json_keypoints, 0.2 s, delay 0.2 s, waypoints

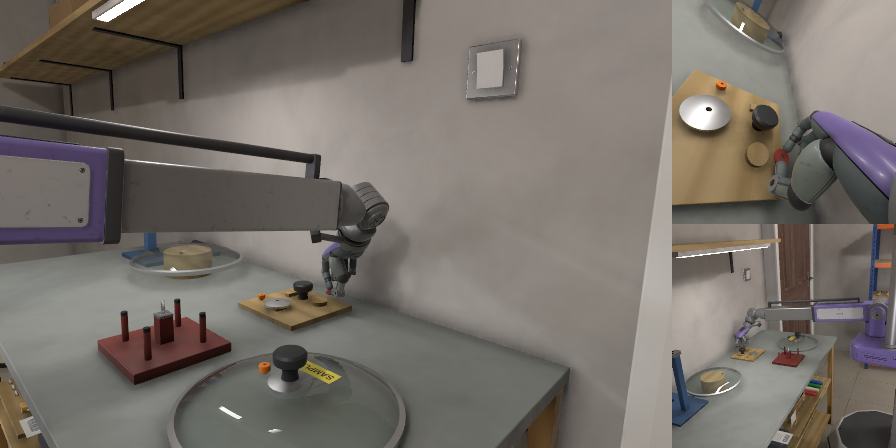R 848 191 27, 1 2 -100, 34 94 2, 0, tips 18 32 105, 19 62 104, 6 33 78, -8 29 71, -17 30 62. Base. Camera 309 -472 309, 62 77 -15, 78 -63 2
{"arm": {"points": [847.4, 188.5, 147.1, 844.5, 181.6, 26.9, 851.5, 200.7, 27.4], "thumb": [18.2, 32.0, 104.6], "index": [19.0, 62.2, 104.5], "middle": [6.4, 32.5, 78.1], "ring": [-7.8, 29.2, 70.5], "little": [-16.6, 30.2, 61.8]}, "base": [0.0, 0.0, 0.000]}

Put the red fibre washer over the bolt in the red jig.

{"arm": {"points": [848.2, 188.8, 164.9, 845.2, 182.2, 44.7, 852.1, 200.9, 45.2], "thumb": [17.2, 36.0, 101.6], "index": [19.3, 58.3, 102.5], "middle": [6.5, 32.1, 73.8], "ring": [-7.8, 29.0, 65.6], "little": [-16.5, 31.4, 59.0]}, "base": [0.1, 0.1, 0.000]}
